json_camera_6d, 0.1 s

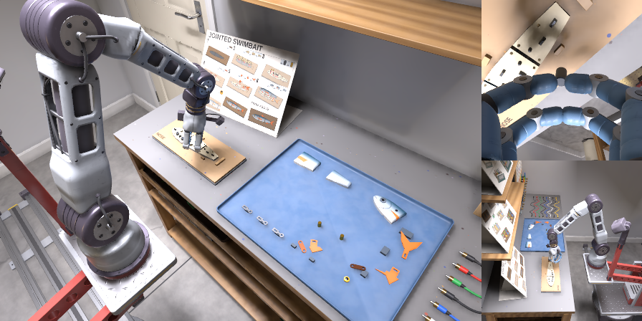R -160 -51 1071, -16 69 71, -4 71 -70, 6, tips 19 -11 131, 18 11 131, -18 6 129, -18 -5 129. Base. Camera 806, -9 -69 -72
{"arm": {"position": [-0.160, -0.051, 1.071], "rotation": [0.987, 0.134, 0.087, -0.035, 0.714, -0.699], "gripper": 0.006, "thumb": [0.019, -0.011, 0.131], "index": [0.018, 0.011, 0.131], "middle": [-0.018, 0.006, 0.129], "ring": [-0.018, -0.005, 0.129]}, "base": [0.000, 0.000, 0.000]}

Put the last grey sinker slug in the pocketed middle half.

{"arm": {"position": [-0.189, -0.080, 1.108], "rotation": [0.983, 0.176, 0.050, -0.095, 0.723, -0.684], "gripper": 0.000, "thumb": [0.019, -0.005, 0.128], "index": [0.018, 0.001, 0.125], "middle": [-0.018, 0.000, 0.125], "ring": [-0.018, 0.000, 0.126]}, "base": [0.000, 0.000, 0.000]}
